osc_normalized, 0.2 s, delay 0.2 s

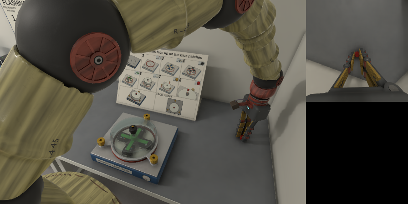R 699 -244 805, 0 1 -100, 77 64 0, 15. Base. Camera 66 -241 1393, 65 45 -61, 56 -83 -3

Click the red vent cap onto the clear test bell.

[0.002, 0.000, 0.096, 0.000, 0.000, 0.000, 1.00, 0.000, 0.000, 0.000]
